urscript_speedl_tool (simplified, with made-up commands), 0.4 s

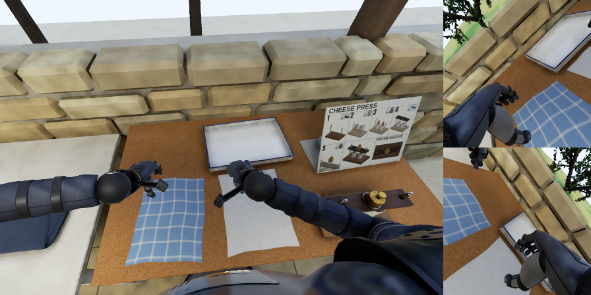R 55 609 291, 12 99 7, -42 -2 91, 57, tips 15 11 125, 21 83 126, 4 83 126, -13 83 122, -28 85 109. L -228 589 278, 0 100 0, -2 0 -100, 70, tips 15 -4 124, 21 -89 126, 4 -89 125, -13 -90 121, -26 -87 110. Base. Camera 753, 0 81 59, 100 0 0

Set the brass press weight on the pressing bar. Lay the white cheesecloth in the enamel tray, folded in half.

right: speedl(in_tool([0.000, 0.002, -0.002, 0.00, 0.00, 0.00]), a=5)
right: rq_move(104)
right: set_thumb([0.000, 0.000, 0.000])
right: set_index([0.000, 0.000, 0.000])
right: set_middle([0.000, 0.000, 0.000])
right: set_ring([0.000, 0.000, 0.000])
right: set_little([0.000, 0.000, 0.000])
left: speedl(in_tool([-0.002, 0.001, 0.001, 0.00, 0.00, 0.00]), a=5)
left: rq_move(69)
left: set_thumb([0.000, 0.000, 0.000])
left: set_index([0.000, 0.000, 0.000])
left: set_middle([0.000, 0.000, 0.000])
left: set_ring([0.000, 0.000, 0.000])
left: set_little([0.000, 0.000, 0.000])
set_base([0.008, 0.000, -0.211])
